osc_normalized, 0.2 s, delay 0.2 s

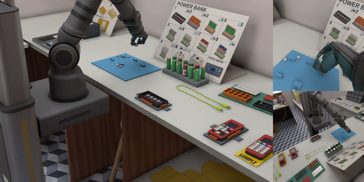R 513 167 95, -2 49 -87, 100 -6 -6, 0, tips 14 29 91, 15 47 92, 5 37 57. Base. Camera -500 -1088 640, 57 70 -44, 78 -63 0

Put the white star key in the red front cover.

[-0.058, -0.276, -0.002, 0.040, 0.066, -0.310, 0.99, 0.000, 0.000, 0.000, 0.000, 0.000, 0.000, 0.000, 0.000, 0.000, 0.000, 0.000, 0.000]
